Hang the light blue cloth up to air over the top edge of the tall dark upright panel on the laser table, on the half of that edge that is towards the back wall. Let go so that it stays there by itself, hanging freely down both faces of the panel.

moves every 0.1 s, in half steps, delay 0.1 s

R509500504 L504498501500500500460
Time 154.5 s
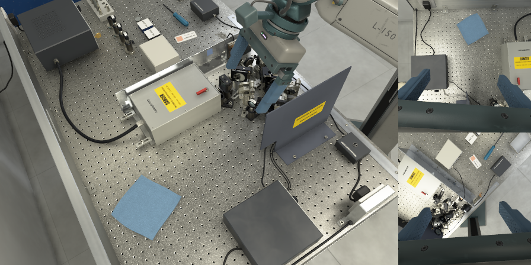C558 R479593486500600500524500597110e563571502 L514623351461590482460501591110e605590306

L491504496500496500460
L470516487500490500460
L444530474500480500500
L422540467500474500500
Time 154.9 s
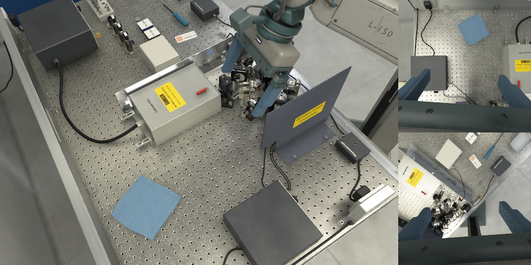C558 R479593486500600500524500597110e563571502 L510625350462590480456501590108e605586307

L407548463502470500460
L397552459502468500460
L395556458502466501474
L395556456500466502500
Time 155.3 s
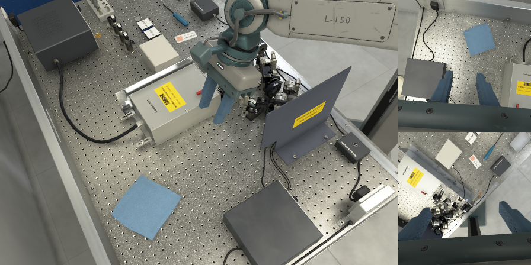C558 R479593487500600500524500597110e563571502 L494634343467591475441501581031e596564319

L394556454500466502500
L395554456500466502500
L399552457500466502500
L404550460500468502500
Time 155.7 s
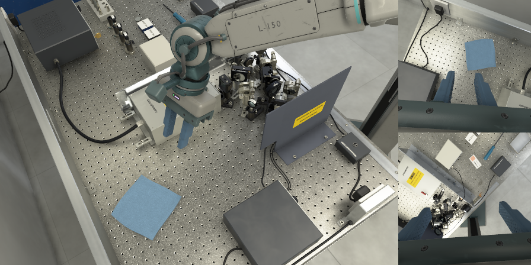C558 R479593486500600500524500597110e563570502 L476644335473591469426501567032e575556336

L415544465500472502500
L429536470500478502500
R511498502 L452524481500484502500
L477510489
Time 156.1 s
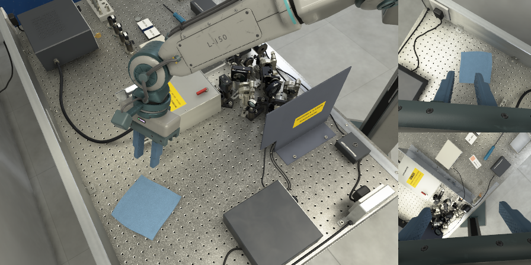C558 R479593487500600500524500597110e563570502 L461653329478591466416500554032e557560349

hold
hold
hold
hold
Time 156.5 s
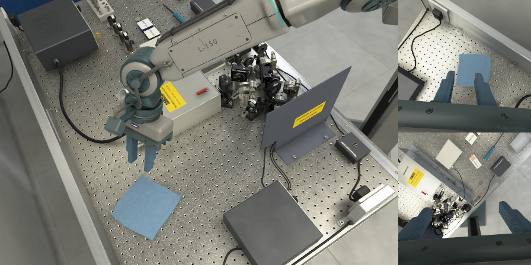C558 R479592486500600500524500597110e562571502 L459653328479591465414500552032e553563352

hold
R507502504
L505494503
hold
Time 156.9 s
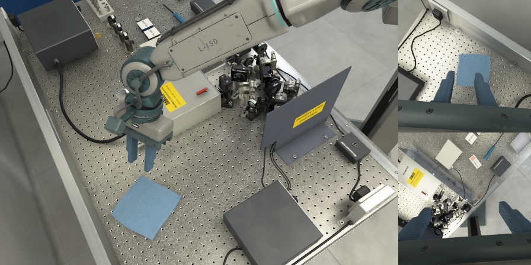C558 R479593486500600500524500597110e562572502 L459654328479591465414500552032e553563352

hold
hold
hold
hold
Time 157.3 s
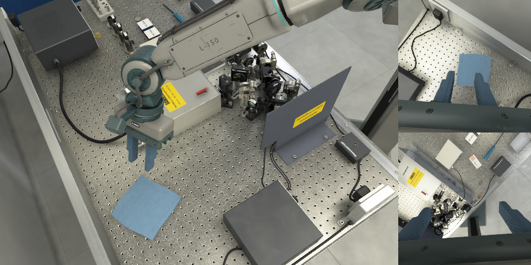C558 R479593486500600500524500597110e562572502 L459653328479591465414500552032e553563352

L502498501
R509508504e502504500 L502504501e491514506
R509518504e502516500 L504514501e491524506
R511532503e500532500 L505528503e491538506
R511544503e502540500 L505542503e491550506
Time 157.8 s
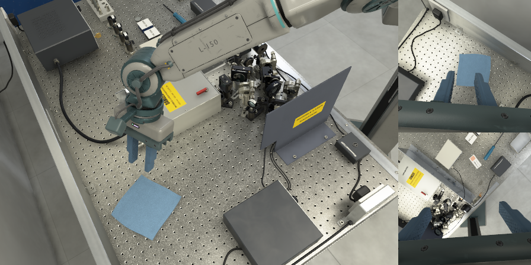C558 R479594487500600500524500597110e563572502 L459654328479591465414500552032e553564352

R511558502e503546497 L502554501e489560507
R509566502e501554498 L502562501e489564505
R509564502e498562499 L502560501e491564504
R509560504e496566501 L504556501500500500500e493562504
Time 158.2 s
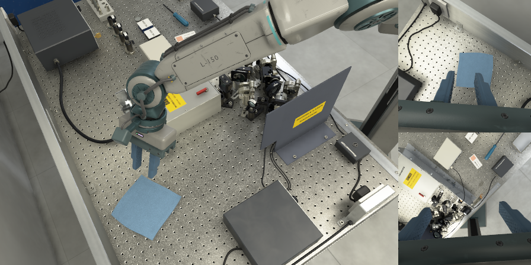C558 R479605486501600500524500597110e564581502 L459665328479591465414500552032e553575352

R511558503e494566501 L504554501e493562506
R512556505e494566501 L505552503e493562506
R511554503e496566501 L505550503e493560506
R511556503e494566501 L505552503e493562506
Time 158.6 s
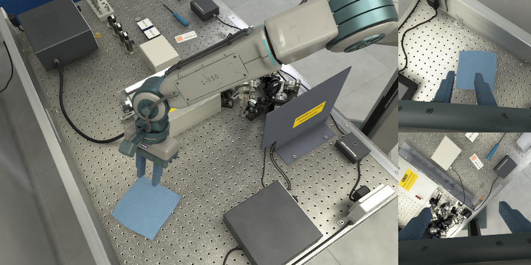C558 R479613486501600500524500597110e563588502 L459674328479591465414500552032e553583352

R509558504e494566501 L504554501e493562504
R509556504e496566501 L502552501e493562506
R509558504e496566501 L502554501e493562506
R511556503e496566501 L502552501e493562506
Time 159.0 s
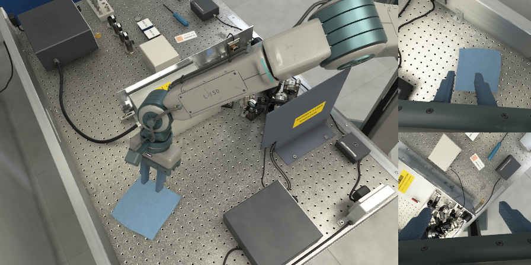C558 R479623487501600500524500597110e563599502 L459684328479591465414500552032e553593352

R511556503e496566501 L504552501e493562504
R511554502e496564501 L504548501e495560503
R509546502e492572502 L504542501e497556505
R509534502e490564502 L504530501e495546505
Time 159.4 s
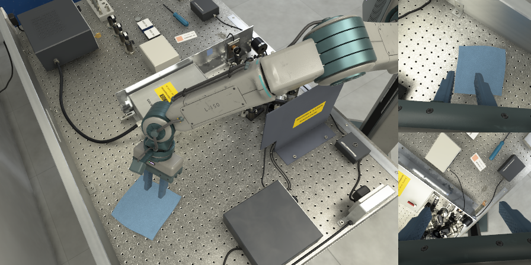C558 R479634487501600500524500597110e563611502 L459695328479591465414500552032e553605352

R509520504e492544502 L502516501e495530505
hold
L505498503
hold
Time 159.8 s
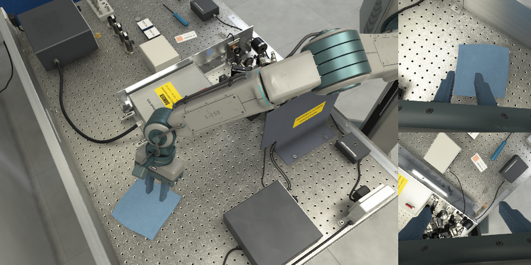C558 R479638487500600500524500597110e563616502 L459698328479591465414500552032e553608352

hold
hold
L497530497500504500500
L492562494500506500500
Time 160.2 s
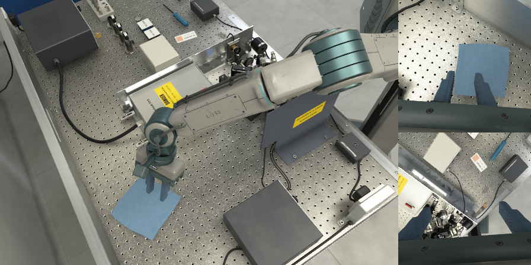C558 R479638487500600500524500597110e563616502 L459698328479591465414500552032e553608352

L487596489500510500500
L485608487500512500500
L487604489500512500500
L490588492
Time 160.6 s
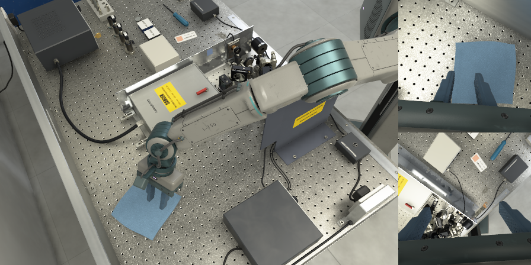C558 R479638487500600500524500597110e562617502 L457712326477591466417500556032e548615353

Re502498500 L495566497500506500500
L500548500
L502528501
hold
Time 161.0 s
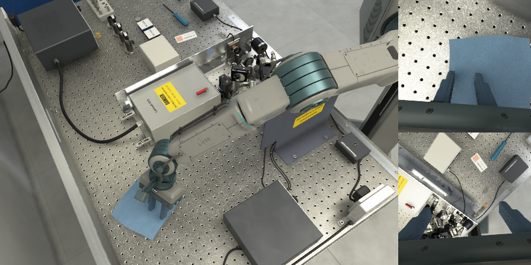C558 R479638487500600500524500597110e563616502 L455727325476592468420501560032e542624355

hold
hold
L504496501
hold
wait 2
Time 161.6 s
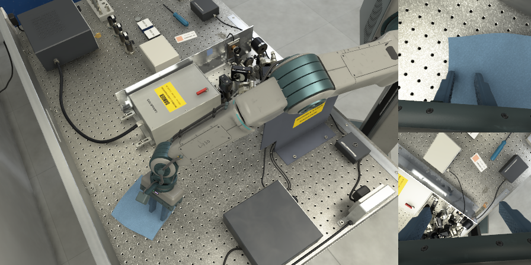C558 R479638487500600500524500597110e563616502 L455728325476592468420500560032e542625355

L504496501
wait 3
L504498501
L504502501
L505504503
L505506503
L504506501
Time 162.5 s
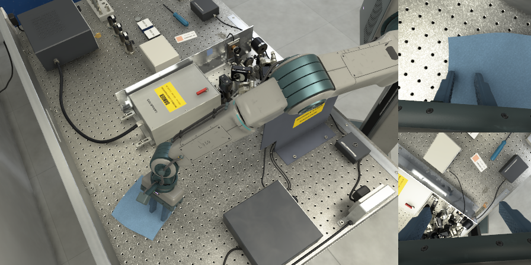C558 R479638487500600500524500597110e562616502 L455728325476592467420500560032e542625355

L504504501
hold
hold
hold
L504506501
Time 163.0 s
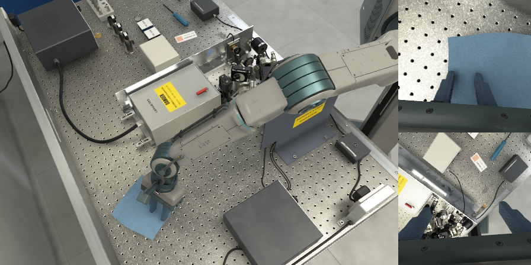C558 R479638487500600500524500597110e562616502 L455728325476591467420500560031e542625355

hold
L504504501
hold
hold
L504504501500500500490
L504504501500500500490
L504504501500498500490
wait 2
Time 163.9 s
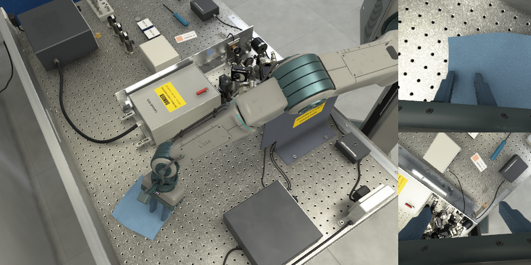C558 R479638487500600500524500597110e562616502 L455728325476591467420500559030e542625355

L502504501500500500490
L502504501500500500490
L504504501500500500490
L504504501500500500491
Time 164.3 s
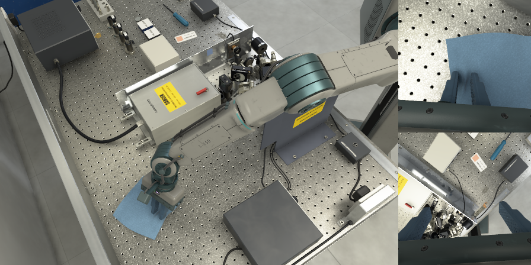C558 R480638487500600500524500597110e562616502 L455728325476591467419500559012e542625355

L504504501502500500494
L504504501502500500495
hold
hold
